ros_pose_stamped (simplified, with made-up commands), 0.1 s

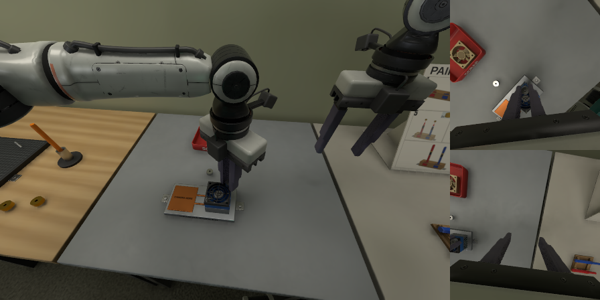R 409 -292 147, 0 0 -100, -18 -98 0, 74. L 383 -34 76, 0 0 -100, -77 -64 0, 18. Base. Head -4 46. Camera 151 -6 428, 69 -5 -72, -7 -100 0
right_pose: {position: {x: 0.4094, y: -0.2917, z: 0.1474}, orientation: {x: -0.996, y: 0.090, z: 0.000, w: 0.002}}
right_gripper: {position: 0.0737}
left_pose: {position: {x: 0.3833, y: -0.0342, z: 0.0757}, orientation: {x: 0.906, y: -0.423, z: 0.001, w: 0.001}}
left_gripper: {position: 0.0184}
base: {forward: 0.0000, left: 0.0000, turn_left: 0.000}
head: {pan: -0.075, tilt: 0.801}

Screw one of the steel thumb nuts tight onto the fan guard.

right_pose: {position: {x: 0.4094, y: -0.2914, z: 0.1473}, orientation: {x: -0.996, y: 0.090, z: 0.000, w: 0.001}}
left_pose: {position: {x: 0.3823, y: -0.0331, z: 0.0747}, orientation: {x: 0.806, y: -0.592, z: 0.001, w: 0.001}}
left_gripper: {position: 0.0000}
base: {forward: -0.0001, left: 0.0000, turn_left: 0.000}
